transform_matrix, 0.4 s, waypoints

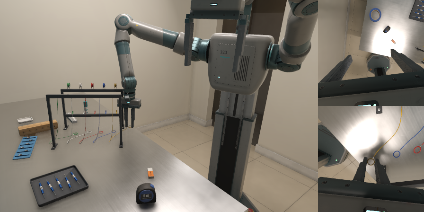R 359 -499 39, 0 0 -100, 38 -93 0, 25. L 710 75 512, 0 0 -100, 0 -100 0, 128. Base. Camera 1335 289 617, -80 -49 -34, -53 85 3
right matrix: 0.927 0.376 -0.002 0.359 0.376 -0.927 0.002 -0.499 -0.001 -0.002 -1.000 0.039; gripper: 0.025
left matrix: 1.000 0.001 -0.002 0.710 0.001 -1.000 0.002 0.075 -0.002 -0.002 -1.000 0.512; gripper: 0.128
base: 0.000 0.000 0.000

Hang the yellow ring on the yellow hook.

right matrix: 0.920 0.392 0.012 0.374 0.392 -0.920 0.004 -0.504 0.013 0.001 -1.000 0.193; gripper: 0.020
left matrix: 1.000 0.001 -0.001 0.710 0.001 -1.000 0.002 0.076 -0.001 -0.002 -1.000 0.512
